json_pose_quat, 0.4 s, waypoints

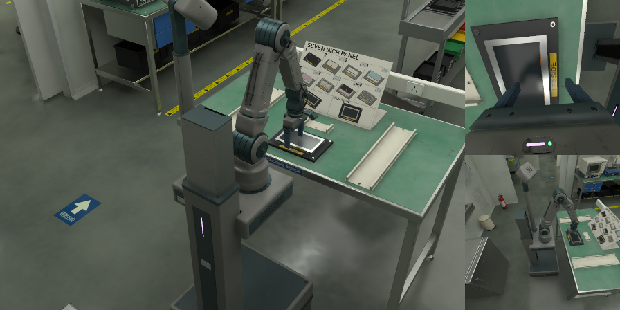R 381 11 47, -1 -1 -100, -100 -4 1, 94. Base. Camera -1066 -863 1218, 62 51 -60, 62 -78 -3
{"arm": {"position": [0.381, 0.011, 0.047], "rotation": [0.004, 0.719, -0.695, 0.000], "gripper": 0.094}, "base": [0.000, 0.000, 0.000]}

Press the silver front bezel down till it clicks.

{"arm": {"position": [0.422, 0.007, 0.044]}}
